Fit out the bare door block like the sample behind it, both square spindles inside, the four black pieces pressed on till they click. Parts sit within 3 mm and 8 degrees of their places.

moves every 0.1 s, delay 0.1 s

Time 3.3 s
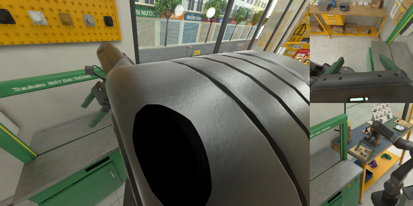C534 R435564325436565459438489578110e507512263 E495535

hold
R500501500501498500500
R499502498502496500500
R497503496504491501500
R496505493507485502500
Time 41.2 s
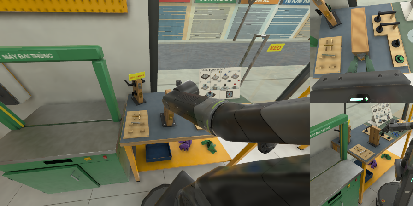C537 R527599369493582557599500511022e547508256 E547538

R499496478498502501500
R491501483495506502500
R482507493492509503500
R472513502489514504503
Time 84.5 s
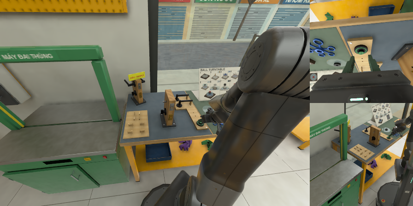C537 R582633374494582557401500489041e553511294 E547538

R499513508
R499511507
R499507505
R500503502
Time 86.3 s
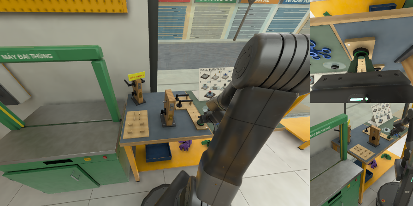C537 R582636378494582557401500489021e553512297 E547538

R498485500499502502500
R497492500498503505500
R494496501495505509500
R490498501492508512500
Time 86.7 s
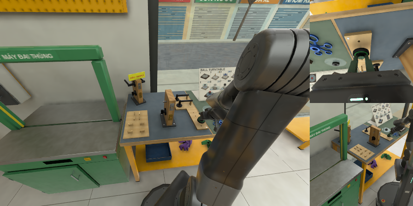C537 R581630378491583555400495492021e552511294 E547538

R487498502488511516500
R484498502484513519500
R483498502482515519500
R482499502480516519500
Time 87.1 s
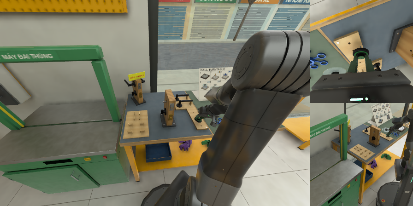C537 R575630379478589540405471514021e552513299 E547538

R481498503479517519500
R480498504479518518500
R479497503478518518500
R478497504478518518500
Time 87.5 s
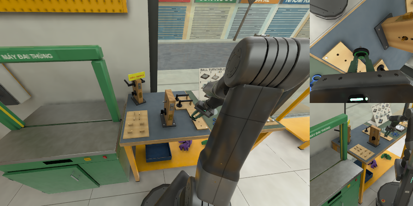C537 R566629381461590519424457549021e555516308 E547538

R477496505478518517500
R475495506477518516500
R473495506477518516500
R472495507477517517500
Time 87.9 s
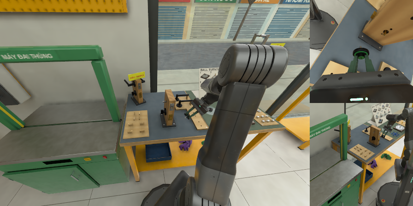C537 R556628383443582502452464580021e557521318 E547538

R473494508477516516500
R474494509478515515500
R478494507481513513500
R483495506485510510500
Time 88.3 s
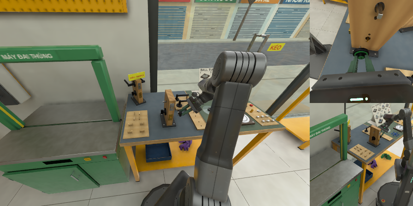C537 R544626387425566492479487597021e558527327 E547538

R488496504490507507500
R492497501494504504500
R497498500498502502500
hold
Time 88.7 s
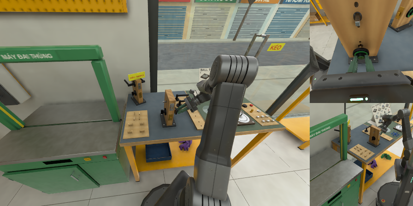C537 R539624389419557491489500599021e559528329 E547538

hold
R500499498500500500500
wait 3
R500499499
R499499499
R496498498
